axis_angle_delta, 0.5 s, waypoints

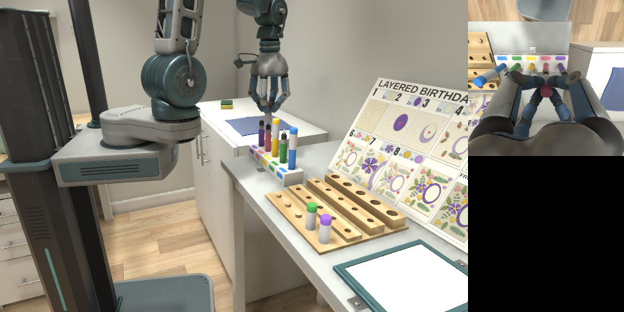R 456 96 184, 0 0 -100, 52 85 0, 15, tips 0 -17 156, 17 0 157, 0 17 157, -16 0 156. Base. Camera 255 -813 406, 9 92 -38, 99 -11 -3

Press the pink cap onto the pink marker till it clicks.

position: 0.0 0.0 -3.6; gripper: 0.0; thumb: 0.0 2.0 -1.2; index: -3.6 0.1 -2.6; middle: 0.1 -3.5 -2.5; ring: 3.4 0.1 -2.4
base: 0.0 0.0 0.0
